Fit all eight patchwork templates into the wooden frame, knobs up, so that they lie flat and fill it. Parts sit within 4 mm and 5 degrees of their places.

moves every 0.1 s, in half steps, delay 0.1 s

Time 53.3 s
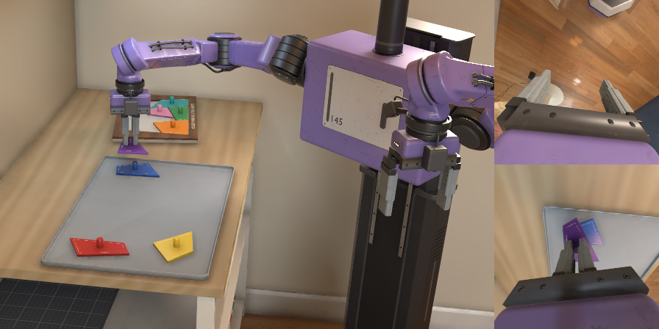C525 R436702713500600499600500507013e496662774 L575651541500600500595500530094e651613572

R516500647504592499500
R515500645504592499500
R515500645502594499500e582508528
R515500645502594499500
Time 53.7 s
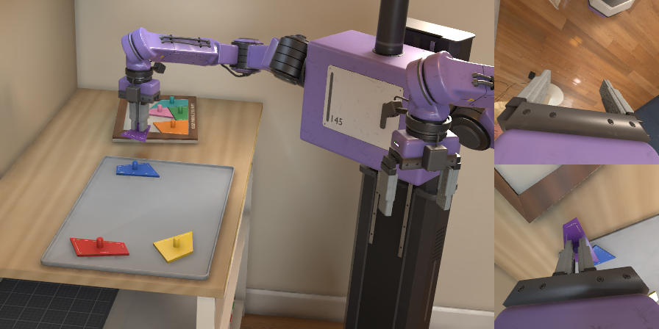C525 R439702736500600500590500457013e511665780 L575651541500600500595500530094e651613572

R516500647502592499500
R515500645502592499500
R515500645500590500500e555494512
R514504641500590500500e546496509
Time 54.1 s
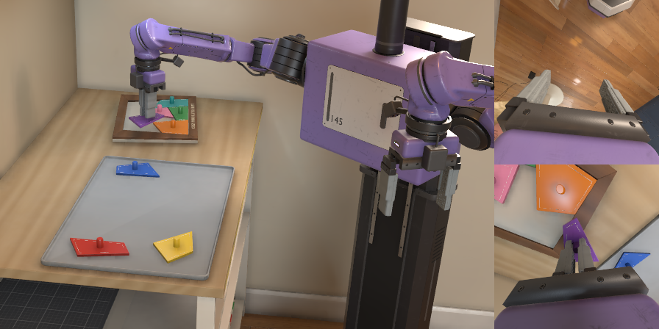C525 R441702760500600500556500417013e522664783 L575651541500600500595500530094e651613572

R514512635500586500500e538500506
R513526616502574499500e530506502
R512542593502558499500
R506550559502538499500
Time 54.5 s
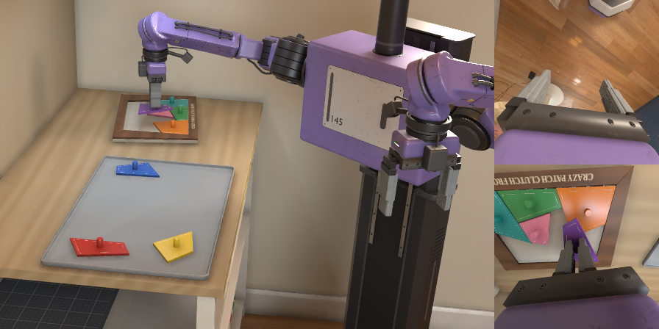C525 R444705781500600499513499401013e527665784 L575651541500600500595500530094e651613572

R502552531
R500536513
R501520504
hold
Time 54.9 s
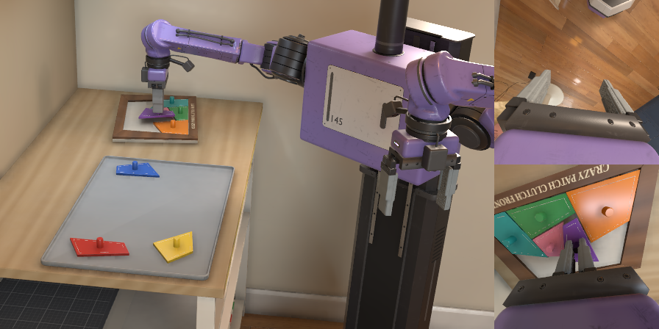C525 R444712787500600500501500400013e528667783 L575651541500600500595500530094e651613572

hold
hold
hold
R497500499
R495500498
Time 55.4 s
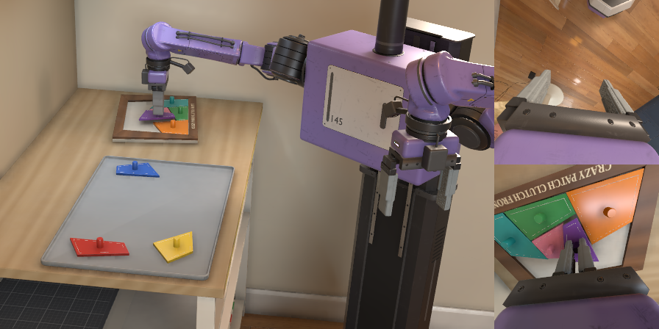C525 R444713787500600500501500400013e528667783 L575651541500600500595500530094e651613572

R497502497
R497504499
R500508500
R500512500
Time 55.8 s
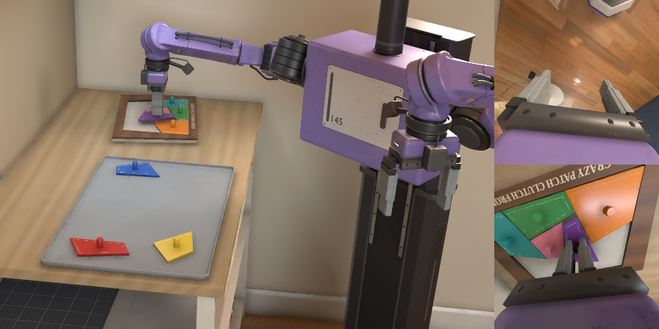C525 R444713787500600500501500400013e527667783 L575651541500600500595500530094e651613572

R504512501e507514495
R509510501
R511506500
hold
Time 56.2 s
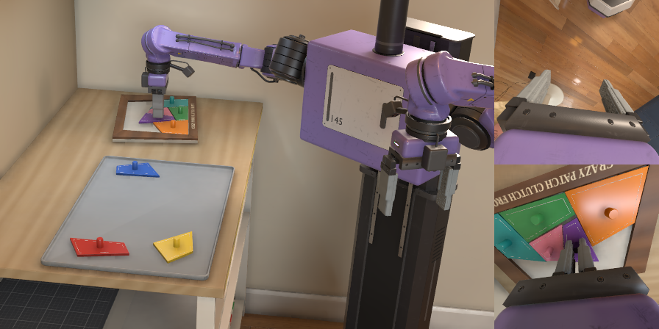C525 R445715787500600500501500400013e528669782 L575651541500600500595500530094e651613572

hold
R500502500
R500502500
hold
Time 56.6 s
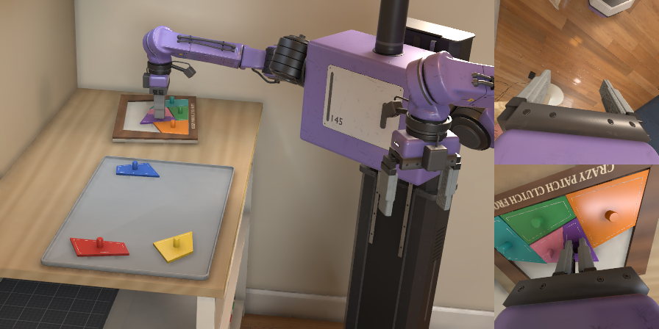C525 R445716787500600500501500400013e529669782 L575651541500600500595500530094e651613572

hold
R500500500500498500520
hold
hold
hold
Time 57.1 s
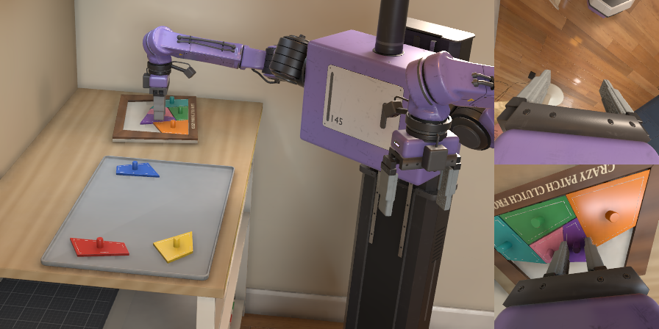C525 R445716787500600500502500400033e529669782 L575651541500600500595500530094e651613572

R500498500
R501482497
R502464493
R505448473500498500500
R509442446500496500500e501468510
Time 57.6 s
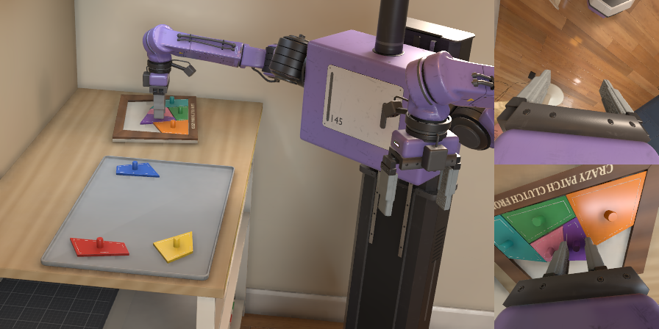C525 R445712786500600500502500400033e529667783 L575651541500600500595500530094e651613572

R513450411500492500500e505472509
R517464380500490500500e503474508
R522480357500488500500e496476506
R524492345498488501500e486482503
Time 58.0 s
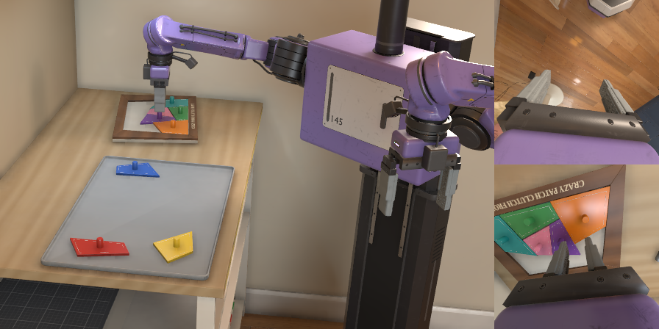C525 R447705772500600501506501400033e529662785 L575651541500600500595500530094e651613572

R526498340497486499500e471478502
R526500338497486499500e458480500
R527502336499486498500e439478496
R527502336499486498500
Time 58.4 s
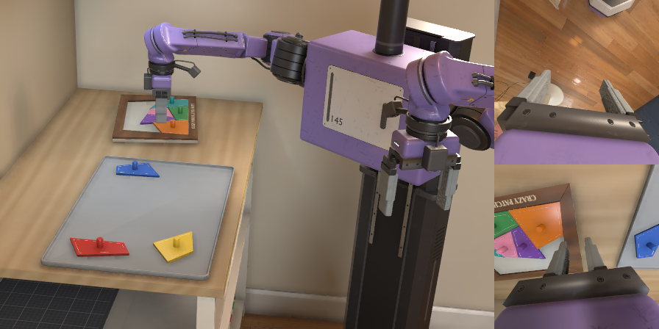C525 R451704746500600501513501401033e523659785 L575651541500600500595500530094e651613572

R527502336497486499500
R529500337497486499500
R530500337498486501500
R530500337498486501500
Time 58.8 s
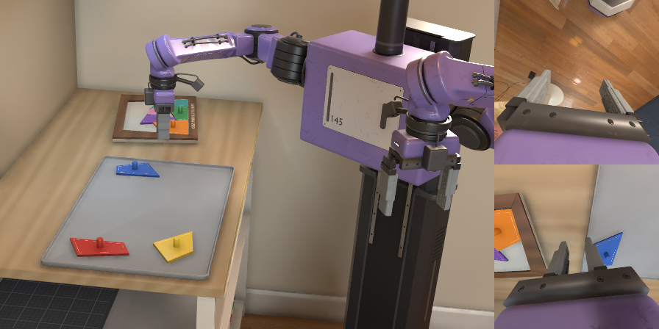C525 R455704720500600500521500402033e508654782 L575651541500600500595500530094e651613572

R529500335498486501500
R529500335497486499500
R529500335497486499500
R529500337497486499500
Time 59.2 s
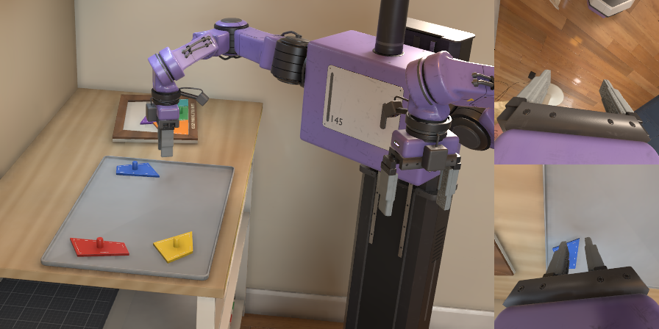C525 R459704693500600500529500404033e486649769 L575651541500600500595500530094e651613572

R529500337498486501500
R529500337498486501500
R529500335498486501500
R529500335498486501500
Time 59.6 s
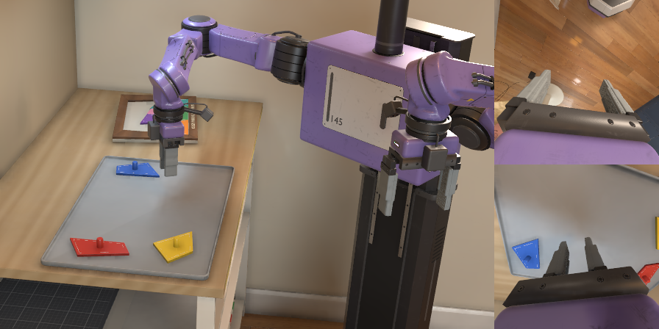C525 R464704667500600501536500407033e468643747 L575651541500600500595500530094e651613572

R531498334498486501500
R531498336498486501500
R530498339498486501500e481486337
R528500346498486501500
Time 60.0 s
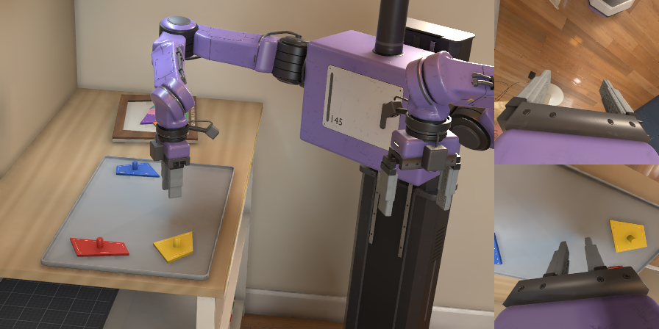C525 R468704641500600501543501410033e461639720 L575651541500600500595500530094e651613572

R526506364498488501500
R521512385496490501500
R516522418496492501500
R507528449
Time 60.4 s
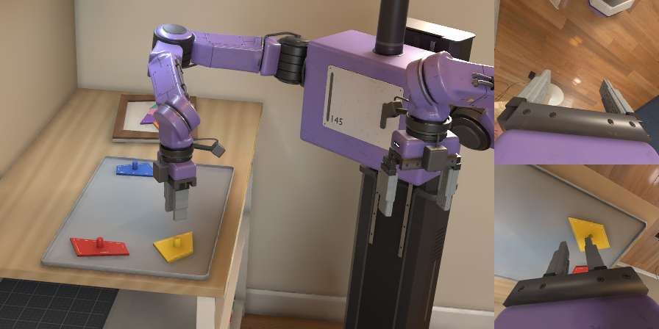C525 R472705619500600501549501413033e462639700 L575651540500600500595500530094e651613572

R501524474
hold
hold
hold
